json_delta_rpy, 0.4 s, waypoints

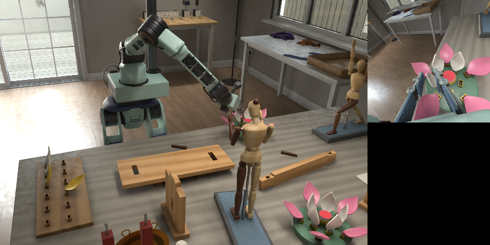R 337 431 107, -44 64 -63, 84 54 -4, 30. Base. Camera 1578 -352 790, -82 33 -46, 37 93 2

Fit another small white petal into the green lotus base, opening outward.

{"arm": {"position": {"x": 1.6, "y": -4.8, "z": 50.2}, "rotation": {"roll": -1.5, "pitch": -0.9, "yaw": -7.8}}}
